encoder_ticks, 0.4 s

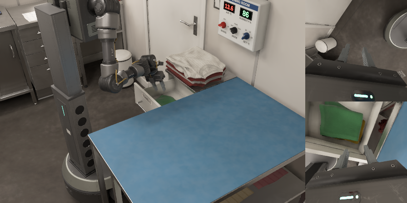R joints -21 16 0 117 -15 -83 2, 318 -353 859, 23 -20 -95, 33 -91 27, 46. L joints 83 52 -118 117 -52 -31 77, 454 341 980, 26 -1 -97, -91 -34 -24, 38. Torso joints 930. Base. Camera -814 -1602 1959, 53 62 -58, 74 -67 -4
1804,2229,2048,3385,1872,1104,2068,46,2990,2645,710,3374,1452,1695,2921,38,930,0,0,2048

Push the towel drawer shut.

1867,2524,1663,3418,2025,1160,2267,46,2990,2647,710,3373,1454,1695,2918,38,930,0,0,2048
